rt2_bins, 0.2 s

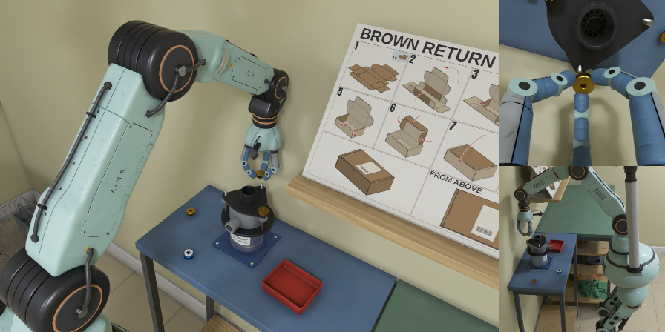R 536 -4 212, 0 0 -100, 21 98 0, 21, tips 0 -17 146, 17 10 147, -16 9 146. Base. Camera -158 -442 834, 66 46 -59, 59 -81 4

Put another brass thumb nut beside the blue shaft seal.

0 109 143 135 128 128 120 244 128 128 128 128 128 128 129 128 128 128 128 128
